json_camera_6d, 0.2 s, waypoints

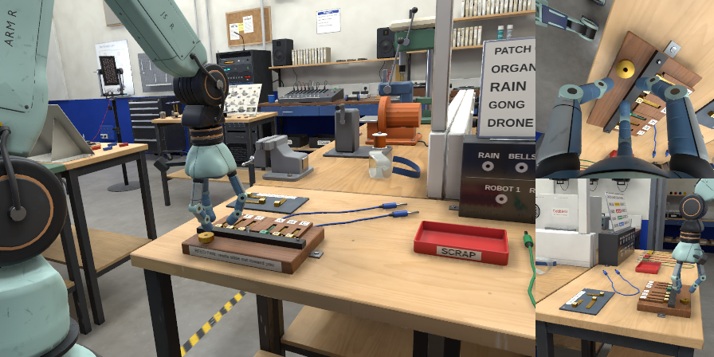R -99 78 757, 7 96 27, 49 -27 83, 37, tips 0 -26 147, 23 13 147, -23 13 146. Base. Camera 332, -6 -97 -25
{"arm": {"position": [-0.099, 0.078, 0.757], "rotation": [-0.868, -0.074, 0.491, 0.491, -0.272, 0.828], "gripper": 0.037, "thumb": [0.000, -0.026, 0.147], "index": [0.023, 0.013, 0.147], "middle": [-0.023, 0.013, 0.146]}, "base": [0.000, 0.000, 0.000]}

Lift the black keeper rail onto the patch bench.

{"arm": {"position": [-0.093, 0.078, 0.757], "rotation": [-0.579, -0.185, 0.794, 0.812, -0.216, 0.542], "gripper": 0.037, "thumb": [0.000, -0.026, 0.147], "index": [0.024, 0.013, 0.147], "middle": [-0.023, 0.013, 0.146]}, "base": [0.000, 0.000, 0.000]}
